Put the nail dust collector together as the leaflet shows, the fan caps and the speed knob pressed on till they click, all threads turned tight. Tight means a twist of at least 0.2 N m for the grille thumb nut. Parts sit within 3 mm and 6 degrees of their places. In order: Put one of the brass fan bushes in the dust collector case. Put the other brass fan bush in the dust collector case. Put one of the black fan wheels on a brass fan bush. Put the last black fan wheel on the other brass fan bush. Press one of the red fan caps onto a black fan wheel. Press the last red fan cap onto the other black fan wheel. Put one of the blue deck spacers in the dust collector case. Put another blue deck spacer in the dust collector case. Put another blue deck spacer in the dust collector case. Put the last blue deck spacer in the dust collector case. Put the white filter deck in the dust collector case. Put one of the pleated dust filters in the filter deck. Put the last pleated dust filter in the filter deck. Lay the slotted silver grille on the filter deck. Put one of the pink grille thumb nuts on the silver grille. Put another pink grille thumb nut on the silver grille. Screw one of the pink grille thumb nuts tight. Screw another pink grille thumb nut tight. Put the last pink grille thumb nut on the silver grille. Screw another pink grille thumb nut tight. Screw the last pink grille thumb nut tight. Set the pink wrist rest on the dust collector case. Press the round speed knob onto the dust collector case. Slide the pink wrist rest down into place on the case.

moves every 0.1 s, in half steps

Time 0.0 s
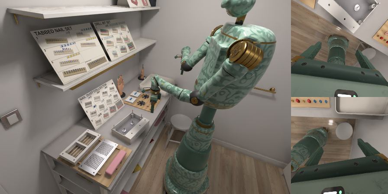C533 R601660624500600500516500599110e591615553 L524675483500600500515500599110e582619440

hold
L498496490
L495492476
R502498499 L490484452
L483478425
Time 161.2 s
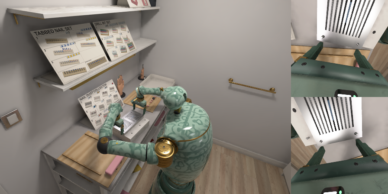C533 R499722529498600498416500555100e561687562 L458722465502600502584500446100e457674393

R507486508 L496488491
R505472507500500500460 L497476493502498499464
R514468524500504500460e516484509 L491462478
R525474550500510500460 L483458457498500501500
R536490574501518497476 L475472432
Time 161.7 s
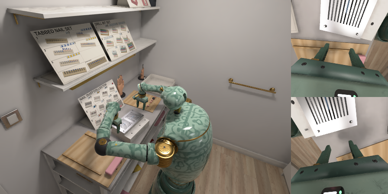C533 R502717537498600497419500559042e566684564 L455714458502600503585500447064e456670388

R541508585501522497500 L468490416498500501500
R542518589502522499500 L463504409496500501500
R543522591502520499500 L463510409
R543526591504520499500 L468516416496500501500e510520427
R542528589504522499500 L472522425
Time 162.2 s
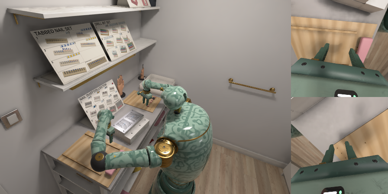C533 R514722561499600499432500573036e583683567 L446716436500600501585500447064e457672367

R541530585502522499500 L481524447
R538534584502520499500e538508498 L491522471
R530534563502514499500 L496512491
R521534541
R510524520502502499500
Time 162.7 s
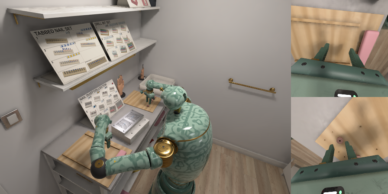C533 R521731578500600500442500581036e592684566 L444720430500600501585500447064e458675360

R504516505
hold
R500502500 L502500499
hold
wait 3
R501498497
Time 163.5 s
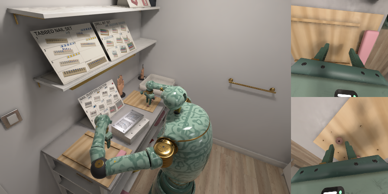C533 R521733578500600500442500582036e593685566 L444720430500600500585500447064e458675360

hold
hold
hold
R499512498
R497524497
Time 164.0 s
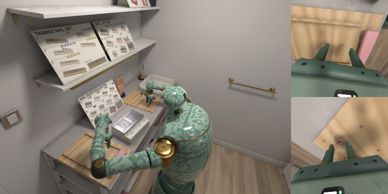C533 R521735578500600500442500581036e593686566 L444720430500600500585500447064e458675360

R497528497
R497526499
R499524498
R499518498
R499510498
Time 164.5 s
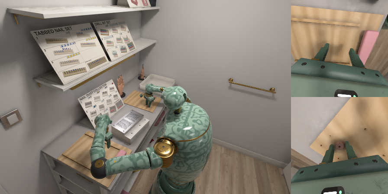C533 R520741577500600500442500582036e592688565 L444720430500600500585500447064e458675360

hold
hold
R502498499500500500464
hold
hold
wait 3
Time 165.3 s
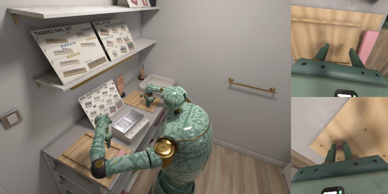C533 R520741577500600500442500582024e592688565 L444720430500600500585500447064e458675360

R500482500
R499462496
R487438479500504500500
R474424461500506500500
R456428438500508500500
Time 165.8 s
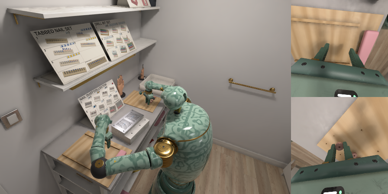C533 R518730573500600500444500583024e589685566 L444720430500600500585500447064e458675360

R445444423500508500500
R440462414499508498500
R437470409498508501500
R435476408498508501500
R435478408498508501500
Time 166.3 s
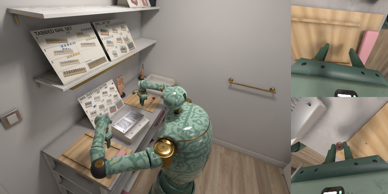C533 R502719551500600500450500587024e570683565 L444720430500600500585500447064e458675360

R435480408500508500500
R437480409500506500500e413488472
R437480409498506501500e412490464
R435480408498506501500
R435480408501508502500
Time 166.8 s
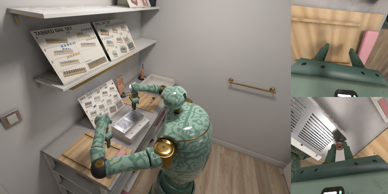C533 R484714527501600500456500590024e547678557 L444720430500600500585500447064e459675360

R435480408501508502500
R436478409499506503500
R436478409499506503500e424484434
R437480409499508503500e427486426
R435482408498508501500e433484419
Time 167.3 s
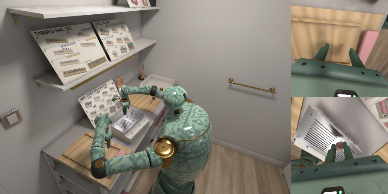C533 R467709503501600501463500593024e526672540 L444720430500600500585500447064e458675360

R434484406499508503500e436482411
R436490409499510503500e443488406
R445500423499508503500
R459510441499504503500
R477514468
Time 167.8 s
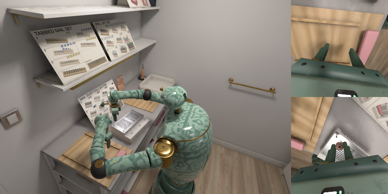C533 R452708481501600500469500595024e512669518 L444720430500600500585500447064e459675360

R491514488
hold
R501504502500502500500
hold
R502500499500500500500
